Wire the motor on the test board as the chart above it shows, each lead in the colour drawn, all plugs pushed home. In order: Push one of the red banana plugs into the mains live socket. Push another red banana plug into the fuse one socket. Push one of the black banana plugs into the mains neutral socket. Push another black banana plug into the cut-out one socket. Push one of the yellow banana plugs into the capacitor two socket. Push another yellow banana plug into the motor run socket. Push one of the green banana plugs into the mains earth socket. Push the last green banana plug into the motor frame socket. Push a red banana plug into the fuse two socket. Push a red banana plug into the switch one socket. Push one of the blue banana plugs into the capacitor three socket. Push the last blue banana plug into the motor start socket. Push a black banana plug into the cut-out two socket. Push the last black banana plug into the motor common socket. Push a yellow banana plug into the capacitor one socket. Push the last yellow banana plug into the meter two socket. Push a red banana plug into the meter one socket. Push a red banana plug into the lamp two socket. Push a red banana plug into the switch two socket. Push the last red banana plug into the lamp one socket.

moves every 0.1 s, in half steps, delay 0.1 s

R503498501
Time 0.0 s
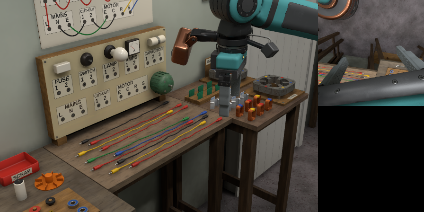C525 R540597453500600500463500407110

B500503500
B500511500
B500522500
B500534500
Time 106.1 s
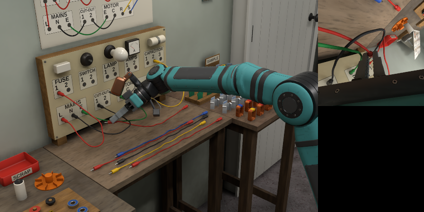C525 R454657560422556473505464407010

R496440504454544505500
R492442504452544506500
R488444501451542509500
R484446501451542512500
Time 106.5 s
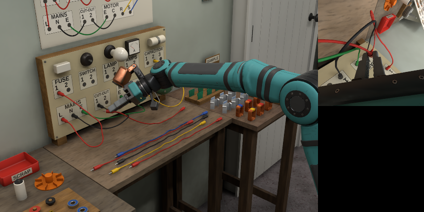C525 R453647562414548481484439422010

R479448499453540518500
R473448500454540521500
R467450498455540523500
R459456496455540526500
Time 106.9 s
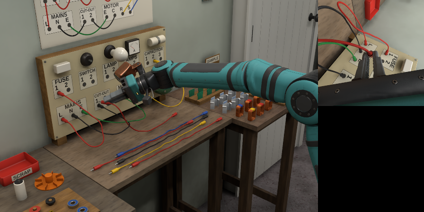C525 R449639562407535490475419448010

R445464494456538529500
R431470494457536530500
R417478505464532529500
R406486515471528524500
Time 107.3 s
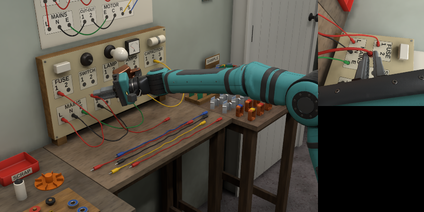C525 R439633562402518505481405476010

R413492531483518517500
R428496536
R456496532
R476496521501502501500
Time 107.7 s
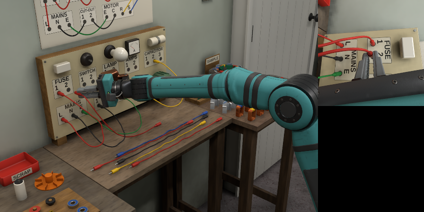C525 R424632568401510513488401488010

R490494507
hold
hold
hold
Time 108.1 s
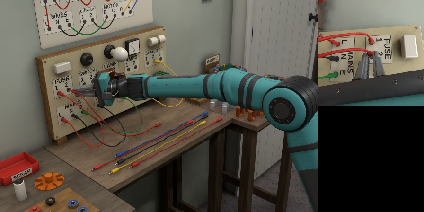C525 R423632569402510514488402487010

hold
R500498500
R496498501
R493500504
R491498505
R491498505
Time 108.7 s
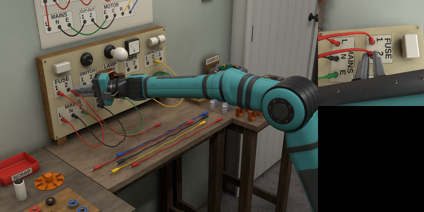C525 R422632570402510514488402487010

R494496505500500500500
R494496505
R494496505
R491496505
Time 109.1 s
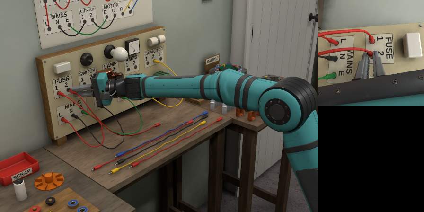C525 R421633571402510514488402488010

R491498505
R490498507
R489498508500502500500
R487498507500504500500
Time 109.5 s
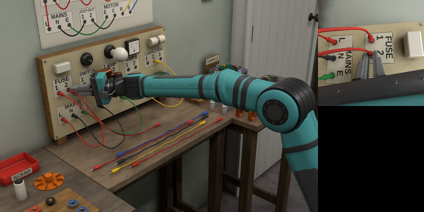C525 R420632572401510514488402488010

R486498508
R484498510
R483498511
R485498510
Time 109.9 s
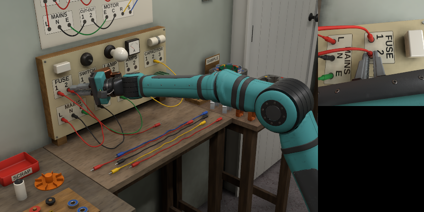C525 R418632573402511515487402488010

hold
hold
hold
R493498501501502501500
R500498497500500500500
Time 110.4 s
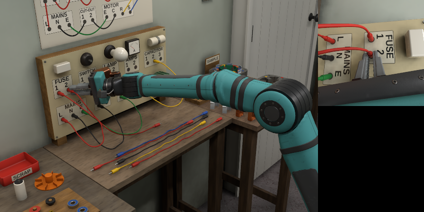C525 R418632573402511514488402488010

R501498496
R502498496500500500510
R500498497500500500509
hold
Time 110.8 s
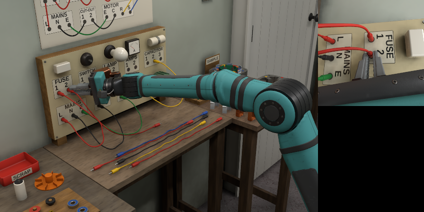C525 R418633573401510514488401488016

hold
hold
hold
R503496497
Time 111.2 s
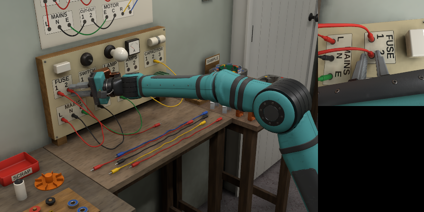C525 R418633573401510514488401488019

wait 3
R507496496
R518496493499502499500
R544496485496506496500
R569496476490510490500
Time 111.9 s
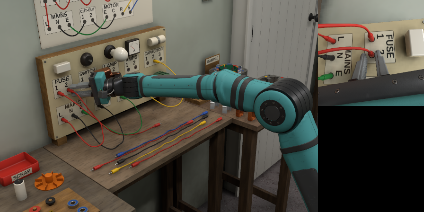C525 R419633573402511514488401488019

R592500464485518484500
R607504456481522478500
R615510452478528474500
R617512452476530472500
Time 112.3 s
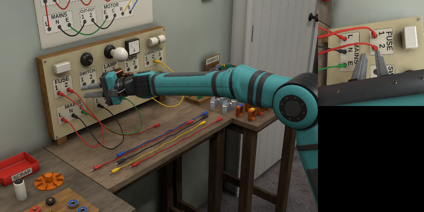C525 R435633567405521522478402499019

R611516455477530473500
R604516459478528474500
R597520463480526473500
R599522467482526473500
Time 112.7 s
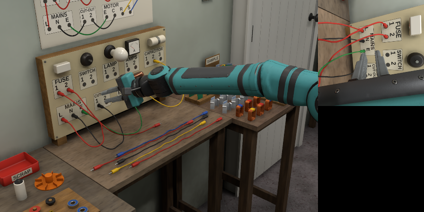C525 R454636560414539534465408517019

R606528471483526471500
R615532476486526467506
R622544488491524459500
R624552503499522451500
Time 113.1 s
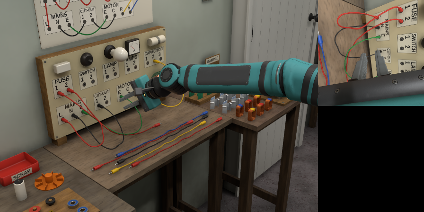C525 R469640556426553540455416529026

R616562524509516444500
R606564540518510439500
R587564554526506437500
R569560561527504435500
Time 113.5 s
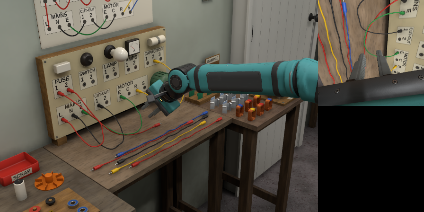C525 R491652559452572550433433532025

R555554566528504433500
R543550569529506434500
R532546572528508432500
R522542575526512434500
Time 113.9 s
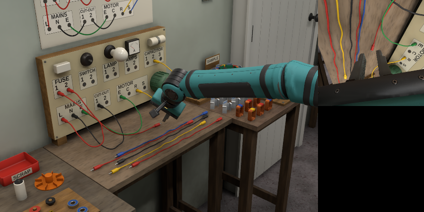C525 R500661571482575563412458525025

R506536577524520435500
R494530578519528439500
R478518570515532450500
R469508560511532463500
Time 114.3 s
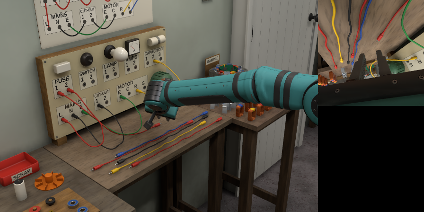C525 R501667582512568572406485530025

R473500542506524476500
R480496525504516488500
hold
hold
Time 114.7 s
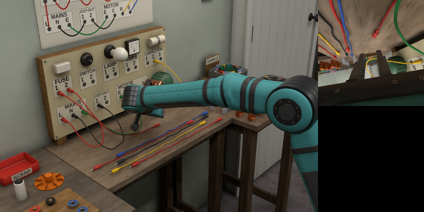C525 R497668591534561571410500543025

hold
hold
R504502496502494499500
R508506494502488499500
R511514499505478502500
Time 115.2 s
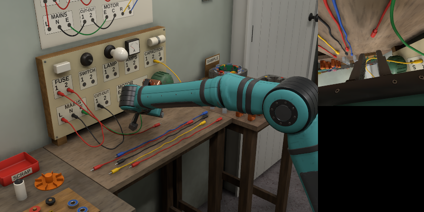C525 R496668591535561572410500544025

R506522508509472505500
R493538525508484503500
R482546537503502501500
R480552534495516497500
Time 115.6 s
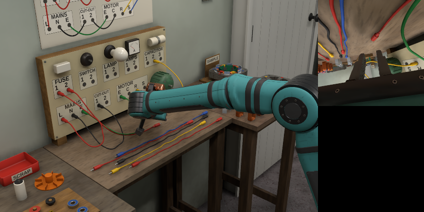C525 R497672593525558578405497532025

R487548524492518496500
R498532507495514498500
R500516500
R501508497
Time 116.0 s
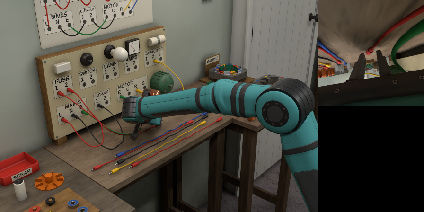C525 R494681598532560573408500540025

hold
hold
hold
R501496497500500500475
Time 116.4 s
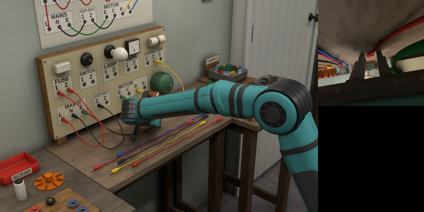C525 R494682598533560573409500541025

hold
hold
hold
hold
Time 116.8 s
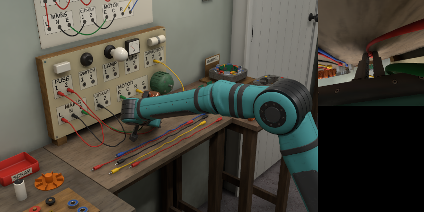C525 R494682598533560573409500541010

hold
hold
R503490497
R504482494498498501500
R514462483497490508500
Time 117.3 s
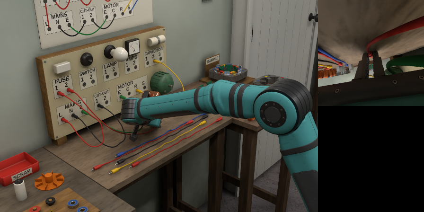C525 R494681598533560573409500541010

R525442467495480513500
R540424447493470525500
R550416430489462532500
R553420420486458539500
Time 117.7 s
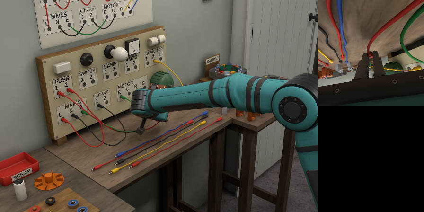C525 R500671591515566574404491528010

R551424417483456542500
R541430419481458543500
R532434424479460544500
R517440432479466547500
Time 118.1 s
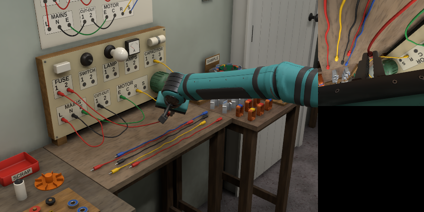C525 R507659577480572566405469506010

R502446442479472547500
R481450452479480551500
R460454464480486552500
R438458475481490554500
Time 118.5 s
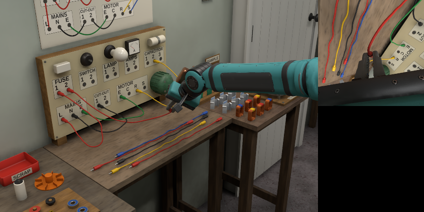C525 R507651569455571554416446499010

R420464485483492554500
R404468494488494554500
R396470503490494552500
R392472508493492546500
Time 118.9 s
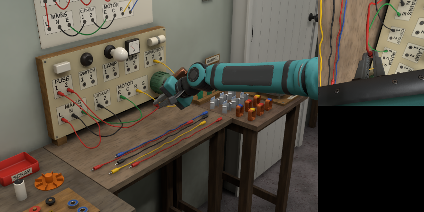C525 R493645567432557546436423502010

R392472511497490542500
R388472514499484538500
R384470516501480538500
R374466520503474538500
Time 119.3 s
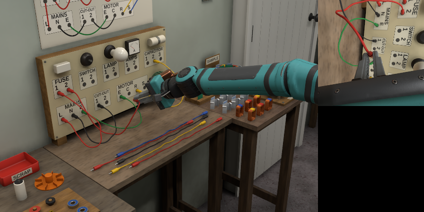C525 R472641570416538539458409499010

R363464525503470538500
R358462531506466536500
R360462535506466533500
R378468539506470526500
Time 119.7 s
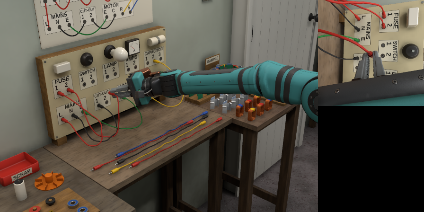C525 R452636574406522526475403492010

R402476537505478519500
R436486528
R465492516501494506500
R486494504500498503500
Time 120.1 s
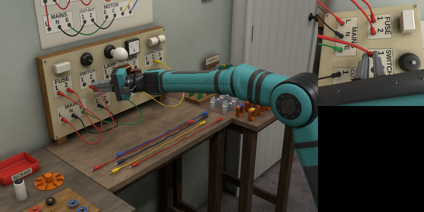C525 R436633581402512514486402488010

hold
R499498499
hold
hold
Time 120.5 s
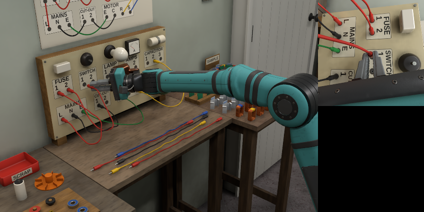C525 R435632581402511514488402488010

hold
R497498500
R494500503
R492500506
R492498506
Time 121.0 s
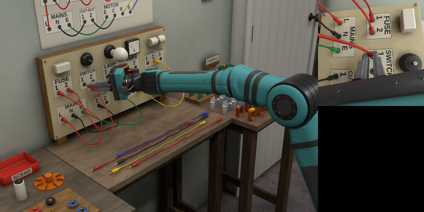C525 R435633582402511514487402488010

R492496506
R492496506
R492496509
R492496508
